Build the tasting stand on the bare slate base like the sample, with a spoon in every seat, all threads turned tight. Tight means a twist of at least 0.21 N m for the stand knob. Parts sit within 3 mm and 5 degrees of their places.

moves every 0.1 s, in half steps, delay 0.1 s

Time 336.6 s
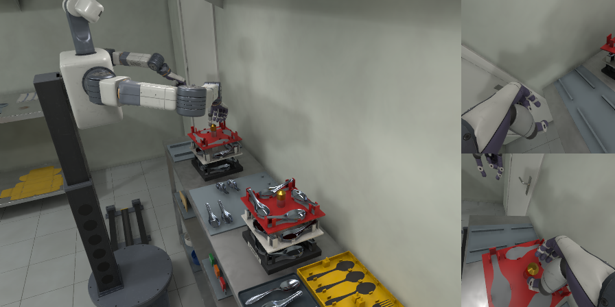C527 R472646621476597505526501597045t515517624i521577625m504577625r488578622l472580610e464585516 L423637704500600500409500459019t515477624i515430626m506457573r490460566l479461559e323584727

R499514504503412500500e505566556
R498520503500400500500
R499522504500392500500
R498524506500394500500
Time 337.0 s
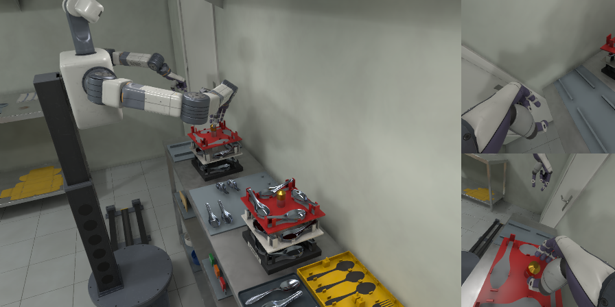C527 R472649621477597491464500593045t515517624i521577625m504577625r488578622l472580610e465595529 L423637704500600500409500459019t515477624i515430626m506457573r490460566l479461559e323584727

R496522505500412500500
R494518501500430500500e498502576
R487512480500460500500e501496523
R479506457
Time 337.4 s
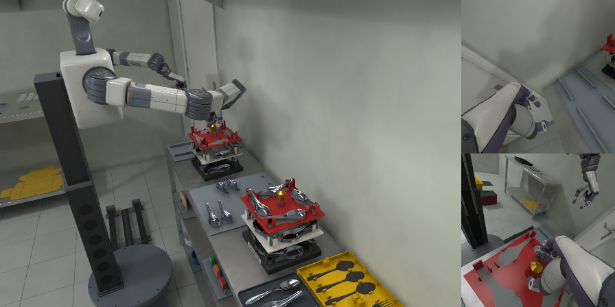C527 R471653622483597482426500568045t515517624i521577625m504577625r488578622l472580610e465597543 L423637704500600500409500459019t515477624i515430626m506457573r490460566l479461559e323584727

R470502430
R468500419
R493500455500500500500
R525500506
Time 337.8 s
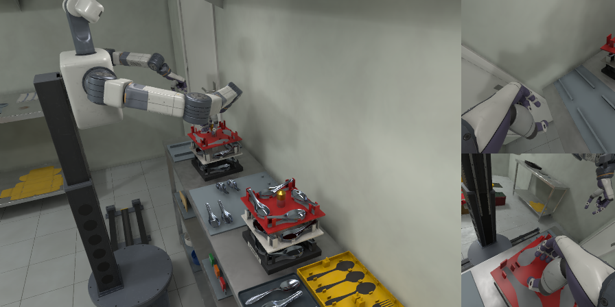C527 R466653609484597482424500565045t515517624i521577625m504577625r488578622l472581609e465597533 L423637704500600500409500459019t515477624i515430626m506457573r490460566l479461559e323584727

R547500547
R555500563
R547502567l499496500
R529502559m499498500r499495499e497492570
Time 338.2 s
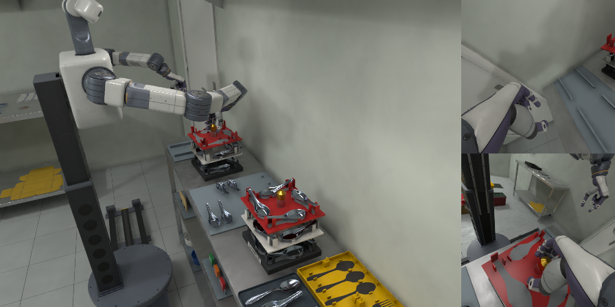C527 R473653617484597481423499564047t515517624i521577625m505581626r488580622l473580609e465598540 L423637704500600500409500459019t515477624i515430626m506457573r490460566l479461559e323584727

R491500516e501494508
R456498465l500501500e502500437
R441500421e502502394
R452498414r500501500
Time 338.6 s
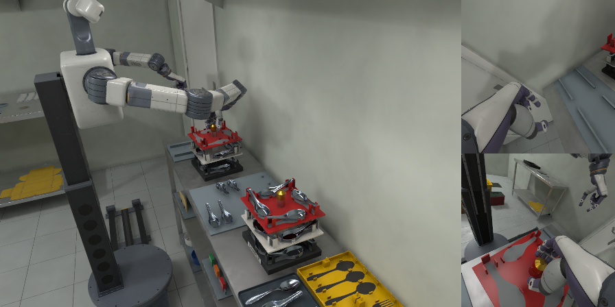C527 R470653618484597481424500565046t515517624i521578625m504577625r487577621l473580609e465597543 L423637705500600500409500459019t515477624i515430626m506457573r490460566l479461559e323584727

R489500454
R527502507
R549502549l500499500
R555500563
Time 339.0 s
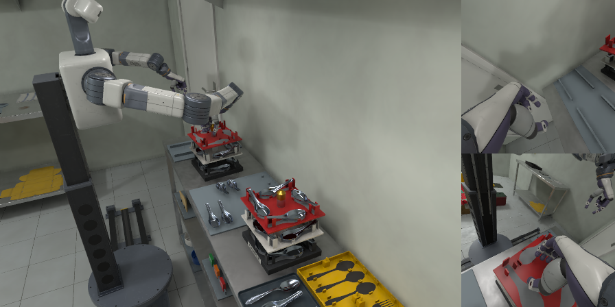C527 R468653611484597482424500565046t515517624i521577625m504577625r487578621l475584608e465597533 L423636704500600501409500459019t515477624i515430626m506457573r490460566l479461559e323584727

R547500567l498495501
R529500559r500495500l499499500
R491500516e500494507
R456500465e504496438
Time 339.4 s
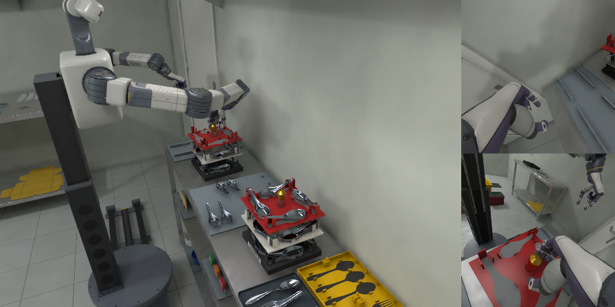C527 R474653622484597481424500565046t515517624i521578625m504577625r488578622l472579609e465597548 L423637704500600500409500459019t515477624i515430626m506457573r490460566l479461559e323584727

R443500423
R450500413r500501500
R489498454
R525500506
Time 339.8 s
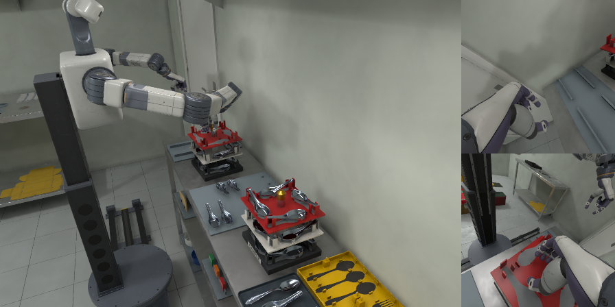C527 R466653609484597482424500565046t515517624i521577625m504577625r488578622l472580609e465597533 L423636704500600500409500459019t515477624i515430626m506457573r490460566l479461559e323584727

R549502549
R555500563
R547500567r499497500l498495501
R529500559r499495499l500499500e498492573
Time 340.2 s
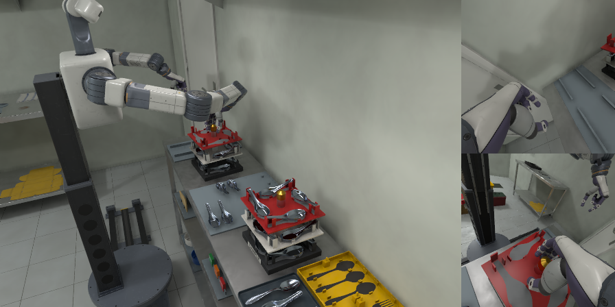C527 R474653619484597481424500565048t515517624i521578625m504581626r488579622l472580609e465598544 L423637705500600500409500459019t515477624i515430626m506457573r490460566l479461559e323584727

R492500514e502494511
R456500465r500499500e503500440
R443502423r500501500e500502393
R450500413
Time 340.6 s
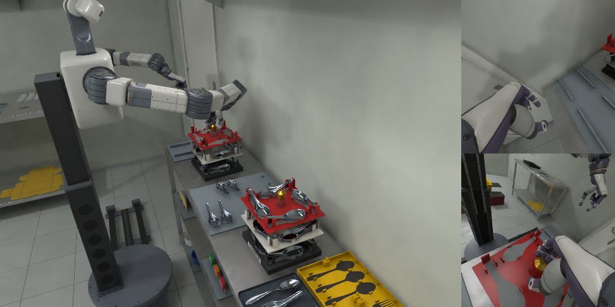C527 R469653616484597481424500565046t515517624i521577625m504577625r487577621l473579609e465597538 L423637704500600500409500459019t515477624i515430626m506457573r490460566l479461559e323584727

R490498453
R525500506
R549500549
R554500565l497497501
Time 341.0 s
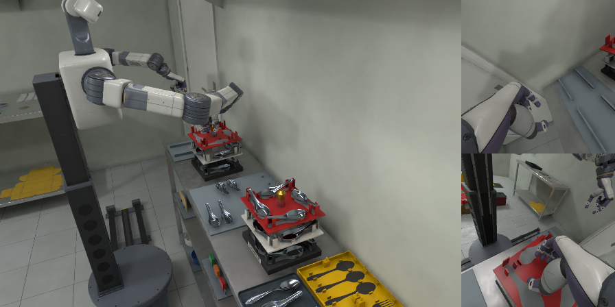C527 R469653612484597481423500564046t515517624i521577625m504577625r488581622l474583608e465597536 L422636704500600500409500459019t515477624i515430626m506457573r490460566l479461559e323584727

R547500567l497496501
R533500562r500495500l499499501
R517500540r500499500
R507500520l501500500
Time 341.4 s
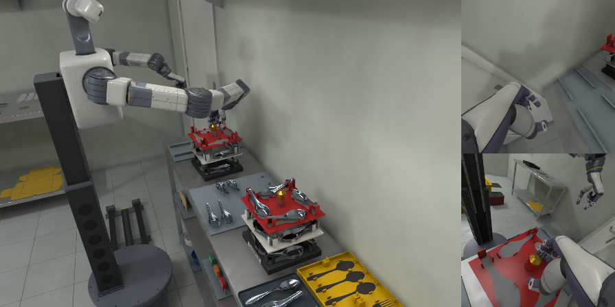C527 R476653623484597481424500565046t515517624i521578625m504578626r487578621l472580610e465597548 L423637704500600500409500459019t515477624i515430626m506457573r490460566l479461559e323584727

hold
hold
hold
R473500473e506494455
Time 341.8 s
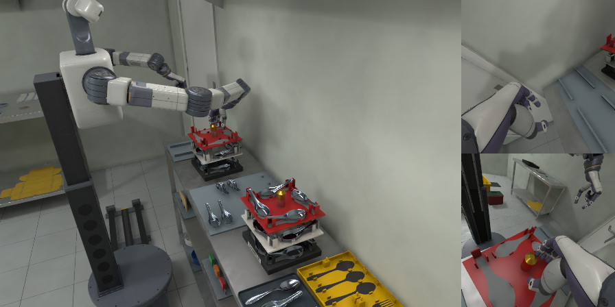C527 R476653624484597482424500565046t515517624i521577625m504577625r487578621l473580609e464597551 L423637704500600500409500459019t515477624i515430626m506457573r490460566l479461559e323584727

R447500443
R439500415
R451500411
R489500454
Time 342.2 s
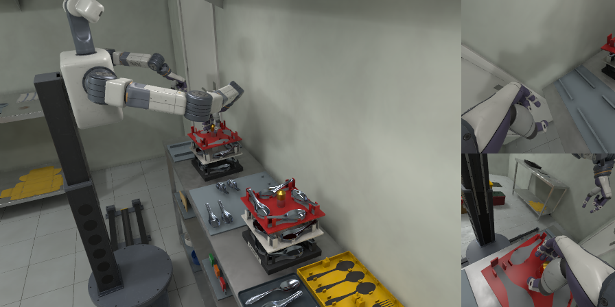C527 R466653611485597482424500565046t515517624i521577625m504577625r487578621l473580609e465597532 L423637704500600500409500459019t515477624i515430626m506457573r490460566l479461559e323584727

R526502509
R549502549
R556500562l497497500
R547500565l497496500
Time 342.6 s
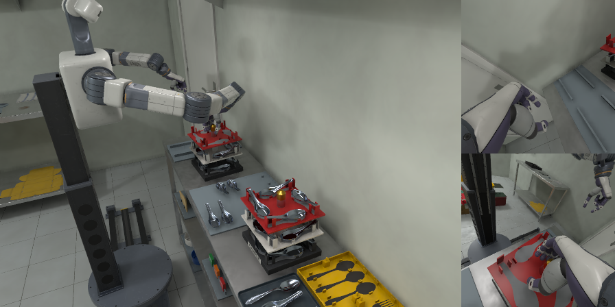C527 R471653614484597481424500564046t515517624i521577625m504577625r488583622l474581609e465598536 L422637704500600500409500459019t515477624i515430626m506457573r490460566l479461559e323584727

R529500559r500495500l499499500e497490570
R489500514m500495499r500499500
R456500465m500499499
R441500421
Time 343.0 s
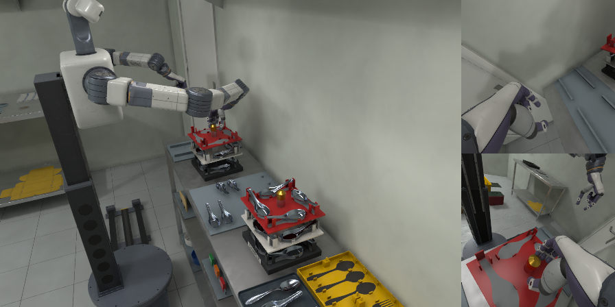C527 R471654620484597481424500565045t515517624i521578625m504577625r488578621l472579609e465597543 L423637705500600500409500459019t515477624i515430626m506457573r490460566l479461559e323584727

R453498413m500501500
R490498453
R527502507e502492517
R549500551
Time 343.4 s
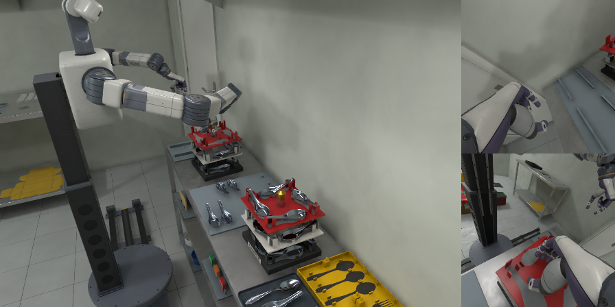C527 R467653609484597482424500565046t515517624i521577625m504577625r488578621l474582609e465597533 L423636703500600501409500459019t515477624i515430626m506457573r490460566l479461559e323584727

R554500565
R547500567l498496501
R530500557r500495500l499499500
R490500513m499496499r500499500
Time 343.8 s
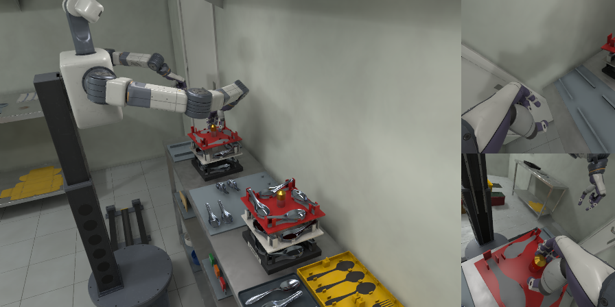C527 R475653621483597481424499565047t515517624i522579625m504579625r488578621l472579609e465597548 L423637704500600500409500459019t515477624i515430626m506457573r490460566l479461559e323584727

R456500465m500499500
R440502423l500501500e500502390
R452498414e496498398
R489500452e497498450
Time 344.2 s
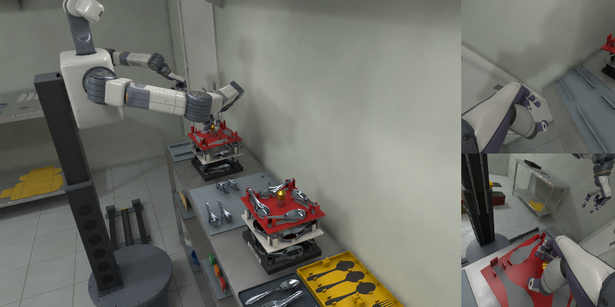C527 R466653611485597482424500565046t515517624i521577625m504578625r488578621l472580609e465597533 L423637704500600500409500459019t515477624i515430626m506457573r490460566l479461559e323584727

R527500507e501498518
R549502549e506498566
R555500563l498496501e503496580
R547502567l498495501e500496584
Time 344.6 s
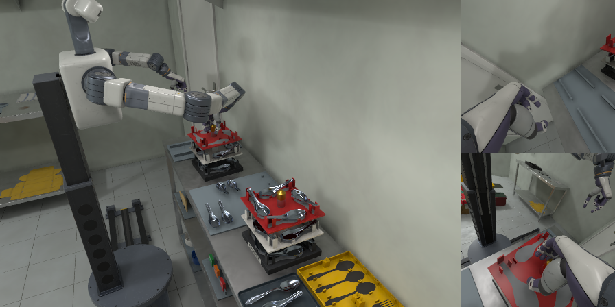C527 R470653614484597481423500564046t515517624i521577625m504578625r488583622l473582609e465597536 L422637704500600500409500459019t515477624i515430626m506457573r490460566l479461559e323584727

R529500559r499495500l500499500
R490500513m499495499r500499500
R456500465m500499500
R443502423
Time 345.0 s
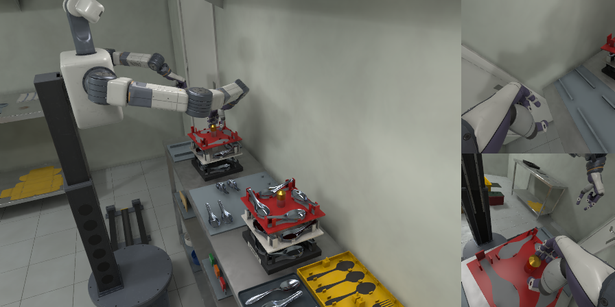C527 R472654619484597481424500565045t515517624i521578625m504577625r487578622l473580609e465597543 L423637704500600500409500459019t515477624i515430626m506457573r490460566l479461559e323584727

R452498414
R489498454e497494450
R525500506e502492514
R549502549
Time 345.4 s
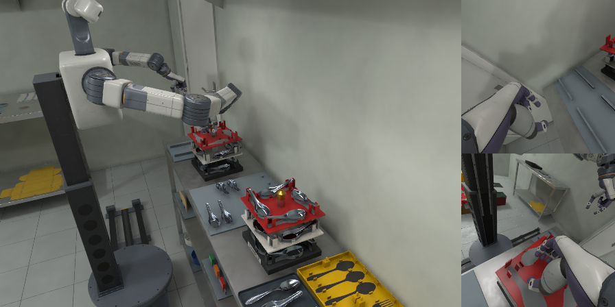C527 R466653609484597482424500565046t515517624i521577625m504577625r488578622l474582609e465597530 L423636703500600501409500459019t515477624i515430626m506457573r490460566l479461559e323584727

R555502563l498497501
R547500567l497495501
R529500559r499495500l499499500
R491500516m499495499r500499500
